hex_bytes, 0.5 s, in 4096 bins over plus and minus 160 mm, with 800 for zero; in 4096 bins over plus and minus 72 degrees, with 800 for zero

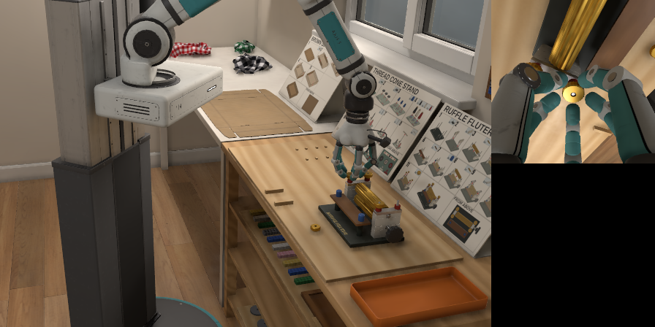R 306 664 1480, 0 100 0, -98 0 21, 31, tips 0 -23 146, 22 -7 147, 14 19 146, -14 19 146, -23 -7 146. Base. Camera 792, 1 40 92, 100 -3 0

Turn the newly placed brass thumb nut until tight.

7FA80181E7FD802838F2980086180D7ED80E80E7ED7E27F881B7E37F9867822802800800800
